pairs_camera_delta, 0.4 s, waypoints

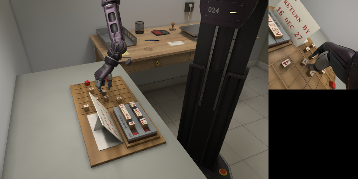R -132 -1 922, -1 83 56, -76 36 -54, 16, tips 13 19 105, 13 59 106, 6 37 62, -8 34 55, -18 33 50. Base. Camera 591, 0 -83 -56

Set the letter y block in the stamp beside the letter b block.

position x=+4 y=+29 z=+14 rotation rx=+0.0 ry=-0.4 rz=-0.3 grip=-1 thumb thumb_x=+0 thumb_y=+0 thumb_z=+0 index index_x=+0 index_y=+0 index_z=+0 middle middle_x=+0 middle_y=-1 middle_z=+0 ring ring_x=+0 ring_y=+0 ring_z=+0 little little_x=+0 little_y=-1 little_z=+1 | base forward=+0 left=+0 turn_left=+0.0
